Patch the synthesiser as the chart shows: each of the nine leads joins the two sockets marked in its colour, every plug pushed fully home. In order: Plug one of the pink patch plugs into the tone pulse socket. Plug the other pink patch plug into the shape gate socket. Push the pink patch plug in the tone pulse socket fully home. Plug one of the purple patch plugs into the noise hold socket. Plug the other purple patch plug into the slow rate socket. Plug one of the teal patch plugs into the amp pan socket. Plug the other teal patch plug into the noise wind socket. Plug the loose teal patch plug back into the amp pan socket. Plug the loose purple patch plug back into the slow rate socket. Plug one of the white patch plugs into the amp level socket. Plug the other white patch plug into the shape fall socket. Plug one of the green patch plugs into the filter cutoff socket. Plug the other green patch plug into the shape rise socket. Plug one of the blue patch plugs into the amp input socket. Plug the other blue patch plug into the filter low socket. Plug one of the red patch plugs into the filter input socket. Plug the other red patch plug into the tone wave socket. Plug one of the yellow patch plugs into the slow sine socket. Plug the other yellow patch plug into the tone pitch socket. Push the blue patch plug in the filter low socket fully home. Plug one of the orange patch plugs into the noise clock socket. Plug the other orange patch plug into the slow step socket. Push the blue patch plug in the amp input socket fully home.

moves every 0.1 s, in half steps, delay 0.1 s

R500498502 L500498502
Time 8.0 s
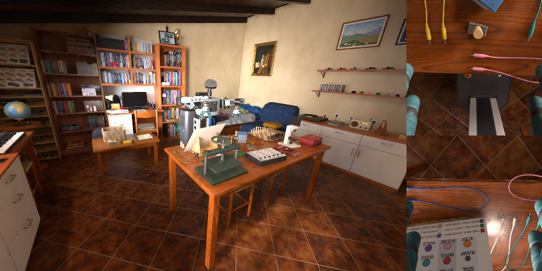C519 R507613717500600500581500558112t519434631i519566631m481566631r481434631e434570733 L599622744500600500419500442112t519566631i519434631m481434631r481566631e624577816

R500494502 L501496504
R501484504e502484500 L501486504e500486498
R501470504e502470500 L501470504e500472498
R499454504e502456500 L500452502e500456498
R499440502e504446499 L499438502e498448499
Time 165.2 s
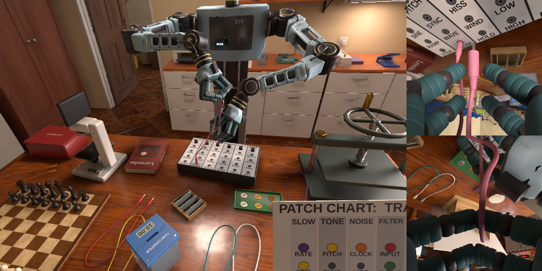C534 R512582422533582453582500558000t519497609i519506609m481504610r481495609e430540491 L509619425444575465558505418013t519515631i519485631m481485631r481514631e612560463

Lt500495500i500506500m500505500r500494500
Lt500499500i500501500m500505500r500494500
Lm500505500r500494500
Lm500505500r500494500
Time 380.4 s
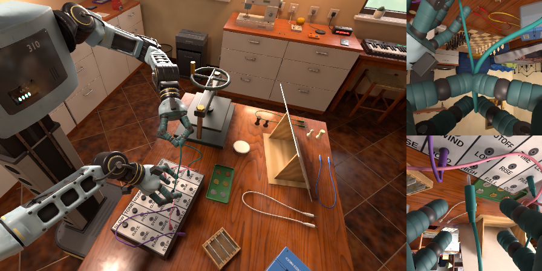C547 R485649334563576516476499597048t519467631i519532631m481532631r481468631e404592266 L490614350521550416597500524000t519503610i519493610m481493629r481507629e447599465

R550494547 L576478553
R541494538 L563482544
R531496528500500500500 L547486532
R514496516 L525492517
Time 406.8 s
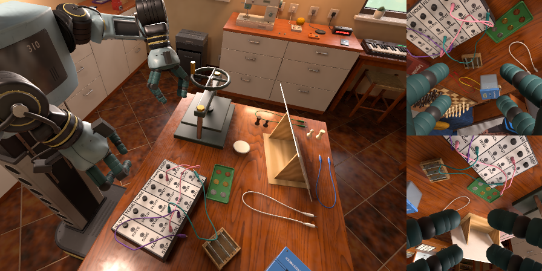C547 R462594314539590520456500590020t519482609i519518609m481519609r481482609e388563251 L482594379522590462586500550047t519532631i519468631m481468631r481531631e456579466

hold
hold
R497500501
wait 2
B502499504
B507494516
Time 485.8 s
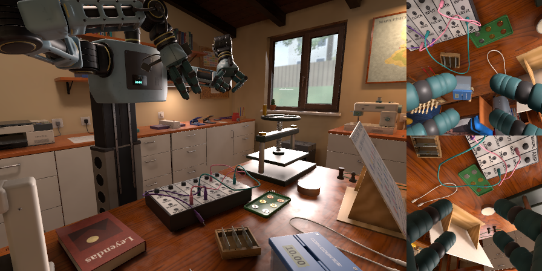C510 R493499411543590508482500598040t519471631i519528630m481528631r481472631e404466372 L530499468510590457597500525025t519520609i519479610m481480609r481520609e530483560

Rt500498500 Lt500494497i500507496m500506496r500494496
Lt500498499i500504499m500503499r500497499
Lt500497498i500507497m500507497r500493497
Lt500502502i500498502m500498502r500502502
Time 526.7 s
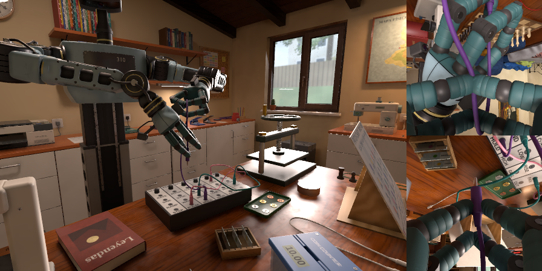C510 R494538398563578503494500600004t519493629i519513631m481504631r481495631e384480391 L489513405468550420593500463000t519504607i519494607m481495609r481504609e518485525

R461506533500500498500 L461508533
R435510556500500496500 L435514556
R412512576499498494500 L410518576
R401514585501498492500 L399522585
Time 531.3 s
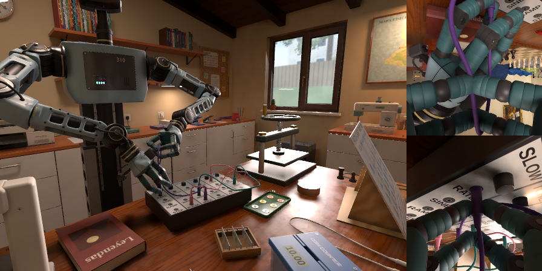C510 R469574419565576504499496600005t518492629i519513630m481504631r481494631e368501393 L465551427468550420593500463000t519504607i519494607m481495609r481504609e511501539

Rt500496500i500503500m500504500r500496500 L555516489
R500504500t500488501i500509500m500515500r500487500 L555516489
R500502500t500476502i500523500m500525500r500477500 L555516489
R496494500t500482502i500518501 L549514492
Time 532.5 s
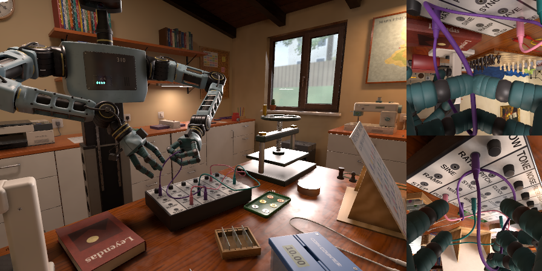C510 R463555418565576503499496600047t518468631i519532631m481532631r481468631e361492388 L482556424468550420593500463000t519504607i519494607m481495609r481504609e517487530

R426400482 L471490466537500485500e500504450
R439390473 L466486451550498480500e500492412
R453382466 L461488443558498477500
R460380457501502506500 L455496442562498475500
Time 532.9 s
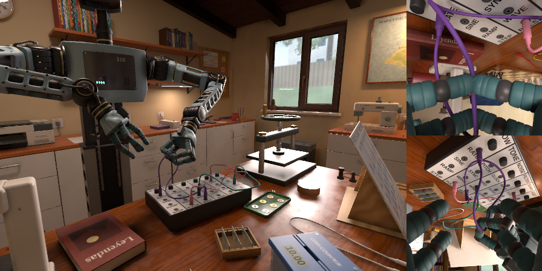C510 R451538415565576503499497600047t518468631i519532631m481532631r481468631e347482386 L478555418473569433593500463000t519504608i519494608m481495609r481504609e517488524

R460382453501506510500 L447504442564500472500
R453384448500510518500 L439516445566500472500
R447388446498514524500 L435524449564500472500i500518483
R443390443498518528500e479438510 L440526457554500477500
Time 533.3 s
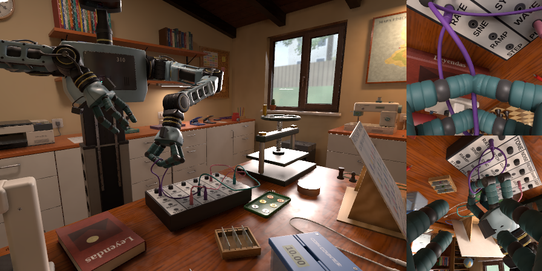C510 R444519406560580500504497600047t518468631i519532631m481532631r481468631e338471387 L470558409485592463593500463000t519504608i519494608m481495609r481504609e513485498

R445394445498518528500e485448507 L451520468543500482500
R454408452498516524500e493456507 L470512482525500488500
R465428465500512520500
R480456482499508514500 L496502500504500498500
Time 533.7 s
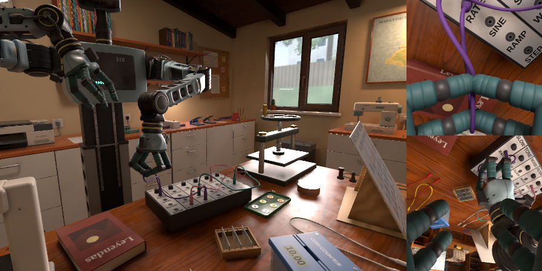C510 R435503397548588494514499599047t518468631i519532631m481532631r481468631e334463389 L462561403494599485593500463000t519504608i519493608m481495609r481504609e499485478

R491476493 L500500502
hold
hold
hold
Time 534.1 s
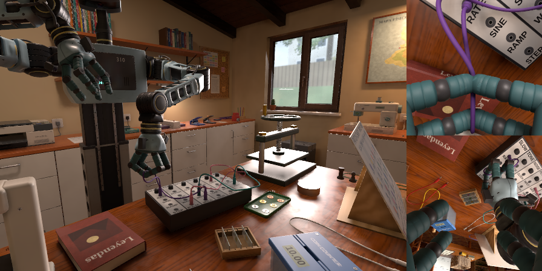C510 R433499395543590493516500599047t518468631i519532631m481532631r481468631e334460389 L462561403494599486593500463000t519504608i519493608m481495609r481504609e498485477

hold
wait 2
R504500504 L503500506
hold
hold
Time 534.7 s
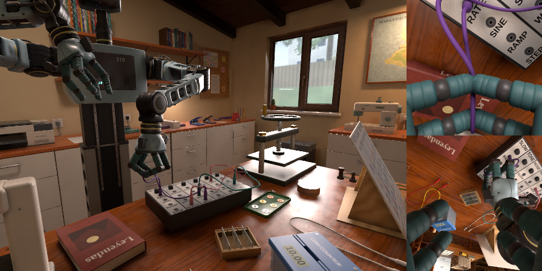C510 R433499395543590493516500599047t518468631i519532631m481532631r481468631e334460389 L462561404494599486593500463000t519504608i519493608m481495609r481504609e498485477

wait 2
Lt500494498i500512492m500514490r500486490
Lt500508516i500494517m500494516r500506516
Lt500535525i500456525m500454525r500546525
Lt500555520i500445519m500442518r500559518
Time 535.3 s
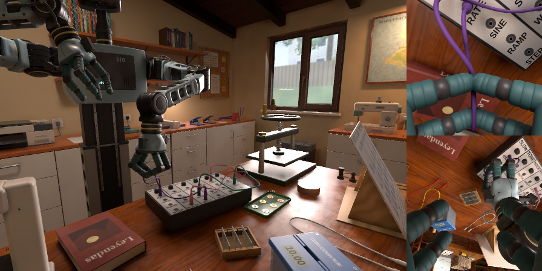C510 R433499395543590493516500599047t518468631i519532631m481532631r481468631e335460389 L463561404494599486593500463000t519506613i519493613m481494613r481505613e498485477

Lt500549507i500448506m500451507r500549507
Li500473498
Lt500512497i500487497m500487497r500513497
Lm500494499
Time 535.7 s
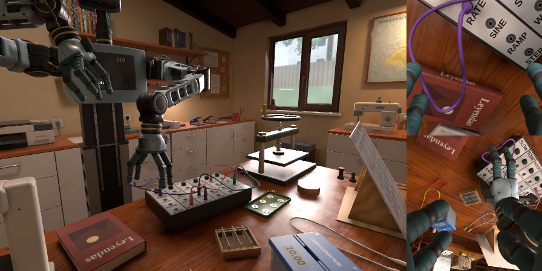C510 R433499395543590493516500599047t518468631i519532631m481532631r481468631e335460389 L463561404494599486593500463106t519561632i519438632m481440632r481560633e498485477

Lr500504499
Li500499500
hold
L498492504t500491500i500510501m500508500r500491500
L493470507t500488500i500513500m500512500r500488500
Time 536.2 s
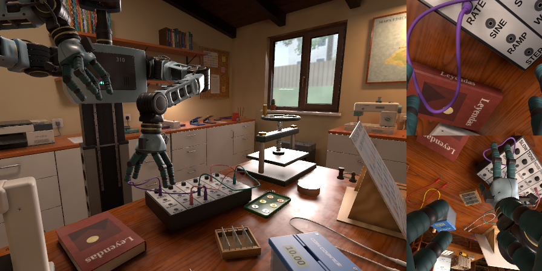C510 R433499395543590493516500599047t518468631i519532631m481532631r481468631e335460389 L463561404494599486593500463112t519565631i519434631m481434631r481566631e498485477

L489446507t500488500i500512500r500488500
L491422507t500489499i500510499m500510499r500489499
L494406504t500489498i500511500m500510500r500489500e512452503
L498384504t500488491i500512494m500511497r500489494e510440499
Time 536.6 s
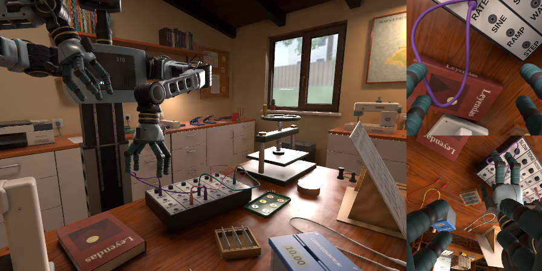C510 R433499395543590493516500599047t518468631i519532631m481532631r481468631e335460389 L461552404495599486593500463084t519549631i519449631m481448631r481551631e500482478

L498366504t500484485i500512489m500511491r500488488
L500348502t500485483i500517482m500514485r500483482
L507344509498498500500t500488488i500514485m500515484r500486485
L523356532494494503500t500491493i500511489m500513487r500489489
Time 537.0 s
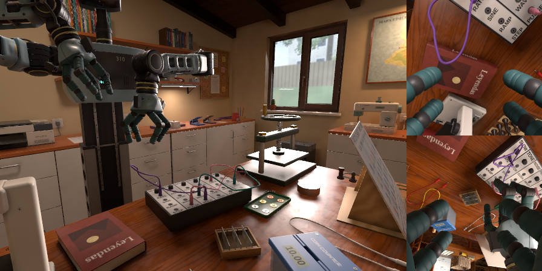C510 R433499395543590493516500599047t518468631i519532631m481532631r481468631e335460389 L461530404495599486593500463047t519530614i519466619m481463621r481534618e502471479

L545378560486486503500t500492496i500509493m500509490r500491493
L570404590478478506500t500492498i500508496m500508494r500492496
L590424613472474506500t500496499i500508498m500508497r500492498
L599434624471470509500t500495498i500503498m500504498r500497498
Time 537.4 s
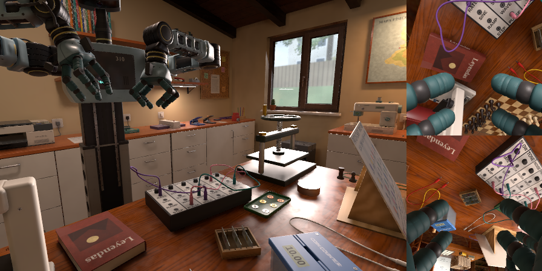C510 R433499394543590493516500599047t518468631i519532631m481532631r481468631e335460389 L469510414494597476596498471026t519520609i519478610m481476610r481523610e510462490

L595442622471470509500t500499500i500500499m500501500r500499500
L579452604477474508500t500497499i500505498m500505498r500495498
L559464577482482506500t500501500i500501500m500501500r500499500
L534480545t500498499i500504498m500504498r500496498
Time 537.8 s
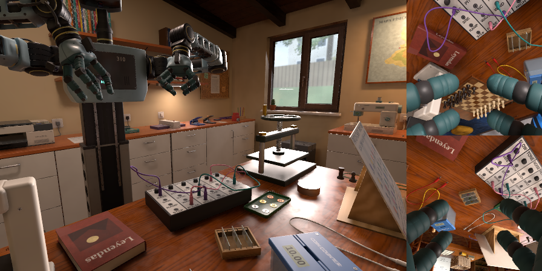C510 R434499395543590493516500599047t518468631i519532631m481532631r481468631e334460389 L484500433495591459599499487019t519517608i519481608m481481608r481518608e519463520

Lt500501501i500500501m500501501r500500501
L504498506500498500500
hold
hold
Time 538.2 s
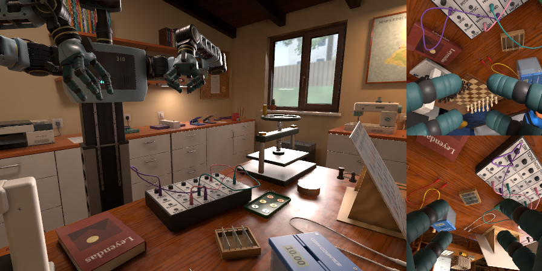C510 R434499395543590493516500599047t518468631i519532631m481532631r481468631e335460389 L487499436496590456600500490019t519518609i519482609m481482609r481518609e519463529

hold
hold
L498498502
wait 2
B501501499
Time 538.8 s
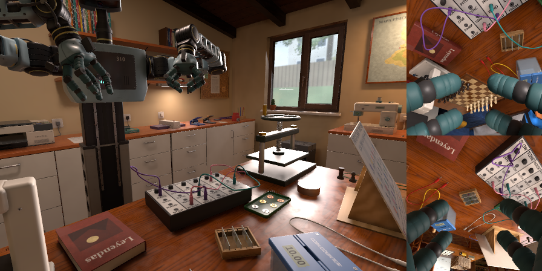C510 R434499395543590493516500599047t518468631i519532631m481532631r481468631e335460389 L487499436496590456600500490020t519518609i519482609m481482609r481518609e519463529

B503508492
L498500502 B508518482
B514530470
B520539461
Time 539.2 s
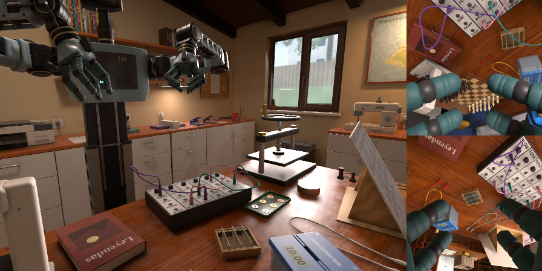C510 R434499394543590491520500598047t518468631i519532631m481532631r481468631e336460391 L488498434495590456599499487020t519518609i519482609m481482609r481518609e524463527

L510502503 B524548452
B527554446
B530557441
B531558440
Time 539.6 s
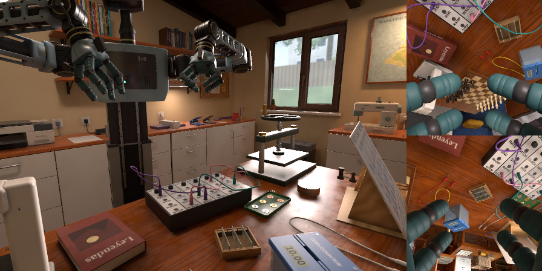C510 R442499394541590485534500594047t518468631i519532631m481532631r481468631e343460404 L502499425488590458596500473020t519518609i519482609m481482609r481518609e547463513

B530557441
B527554445
B524549451
B521541459
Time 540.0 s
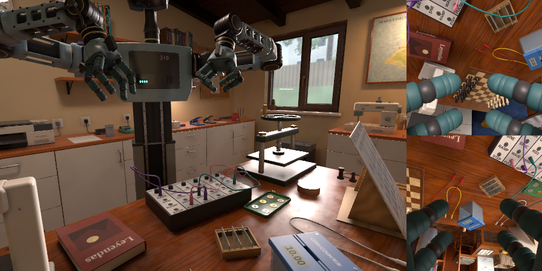C510 R450499391538590479549500587047t518468631i519532631m481532631r481468631e353460418 L514499411481590460590500457020t519518609i519482609m481482609r481518609e573463490

B516531468
B510521479
B504510490
hold
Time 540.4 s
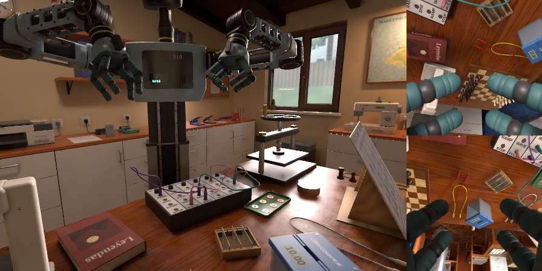C510 R453499388536590475556500583047t518468631i519532631m481532631r481468631e360460425 L519499403478590462586500449020t519518609i519482609m481482609r481518609e587463475

hold
hold
hold
hold
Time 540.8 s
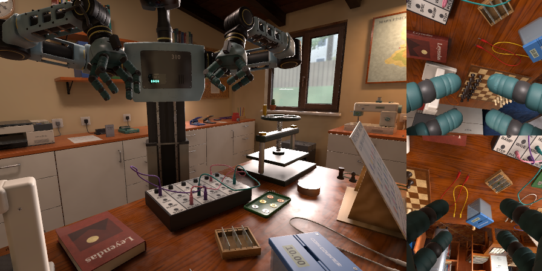C510 R452499389536590475556500583047t518468631i519532631m481532631r481468631e360460425 L518498404478590462586500449020t519518609i519482609m481482609r481518609e587463474

hold
hold
hold
hold
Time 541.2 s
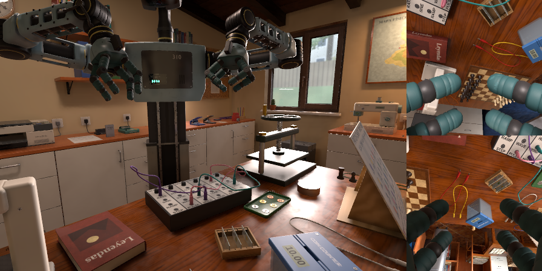C510 R453499389536590475556500583047t518468631i519532631m481532631r481468631e360460425 L518499404478590462586500449020t519518609i519482609m481482609r481518609e587463474

hold
hold
L531530491510480499500
L563558481522460498500
